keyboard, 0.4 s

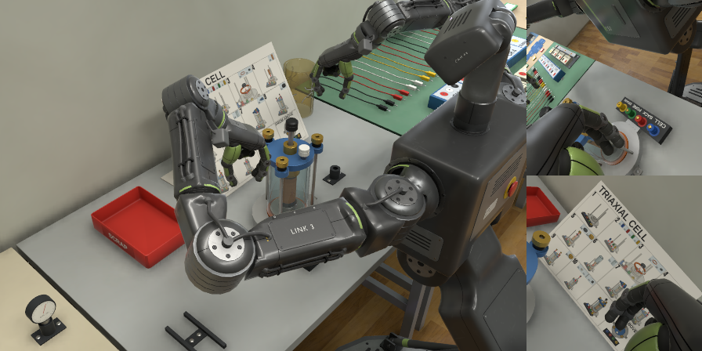R 171 692 1217, 0 100 0, -93 0 38, 38, tips 15 20 125, 24 74 126, 7 73 125, -10 40 66, -21 39 60. L -30 693 882, -1 100 0, -89 -1 -46, 35, tips 15 -21 125, 24 -72 125, 7 -72 125, -10 -41 65, -21 -39 60. Base. Camera 965, 0 62 79, 100 -1 0

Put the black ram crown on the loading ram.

R> d8 f4 w13
